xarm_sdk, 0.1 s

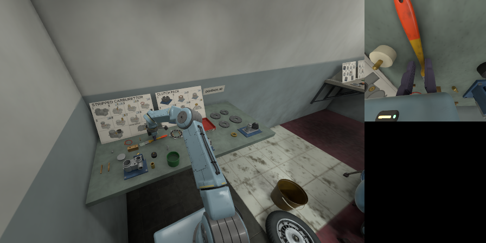R 700 92 821, 0 1 -100, -99 -13 0, 20. Camera 21 151 1467, 74 -31 -60, -38 -92 0
arm.set_servo_cartesian([699.5, 91.9, 820.7, -179.8, 0.5, -82.8])
arm.set_gripper_position(241)

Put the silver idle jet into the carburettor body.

arm.set_servo_cartesian([696.5, 117.8, 846.7, -179.3, -4.0, -73.8])
arm.set_gripper_position(335)
